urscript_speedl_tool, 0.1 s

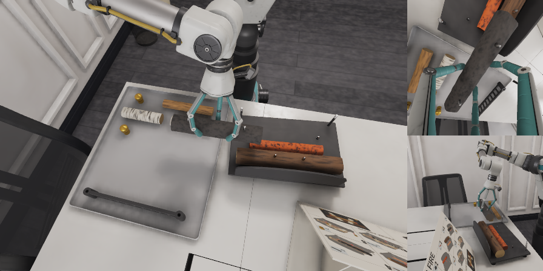R -2 561 307, -6 96 -26, -19 -27 -94, 72, tips 0 -35 201, 39 24 199, -40 23 199. Base. Camera 694, -6 89 46, 100 7 0

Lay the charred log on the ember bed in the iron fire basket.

speedl(in_tool([0.221, -0.059, -0.007, 0.00, 0.03, -0.09]), a=5)
rq_move(172)
set_thumb([0.000, 0.000, 0.000])
set_index([0.000, 0.000, 0.000])
set_middle([0.000, 0.000, 0.000])
set_base([0.000, 0.000, 0.00])
